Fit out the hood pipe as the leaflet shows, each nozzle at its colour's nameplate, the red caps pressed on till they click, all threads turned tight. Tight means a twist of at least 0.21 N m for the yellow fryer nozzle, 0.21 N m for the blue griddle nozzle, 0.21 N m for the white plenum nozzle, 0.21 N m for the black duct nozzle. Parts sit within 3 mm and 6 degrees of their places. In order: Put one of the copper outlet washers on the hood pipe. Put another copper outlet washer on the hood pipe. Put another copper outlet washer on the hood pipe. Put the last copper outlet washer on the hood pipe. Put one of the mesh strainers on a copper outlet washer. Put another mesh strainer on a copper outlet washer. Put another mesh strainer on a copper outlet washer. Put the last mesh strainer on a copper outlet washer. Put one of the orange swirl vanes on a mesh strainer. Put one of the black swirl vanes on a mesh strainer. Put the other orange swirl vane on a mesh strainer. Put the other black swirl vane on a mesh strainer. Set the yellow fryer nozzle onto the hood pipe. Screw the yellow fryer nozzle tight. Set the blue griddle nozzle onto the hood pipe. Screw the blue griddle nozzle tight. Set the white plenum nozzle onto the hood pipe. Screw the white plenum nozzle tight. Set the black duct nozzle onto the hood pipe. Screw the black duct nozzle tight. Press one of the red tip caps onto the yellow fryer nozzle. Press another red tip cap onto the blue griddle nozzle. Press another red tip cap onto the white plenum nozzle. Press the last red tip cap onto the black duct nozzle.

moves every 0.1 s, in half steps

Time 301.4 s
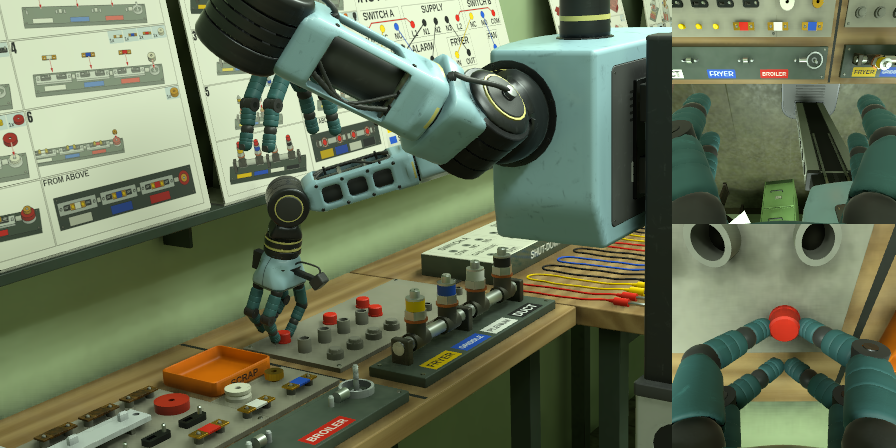C513 R468646685483598513441500420017t519484630i519517630m481508628r481492628e551572677 L484554603500600500560500580112t519566631i519434631m481434631r481566631e482514528

hold
R507470499
R508442497
R514408494
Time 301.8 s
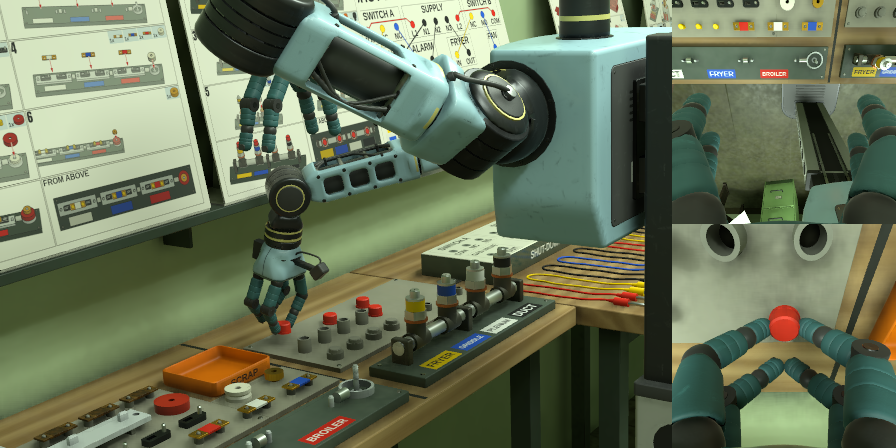C513 R468640685483598513441500419017t519484630i519517630m481508628r481492628e552571680 L484554603500600500560500580112t519566631i519434631m481434631r481566631e482514528

R521388488e522458555
R537378480e527452562
R552382472
R576404459
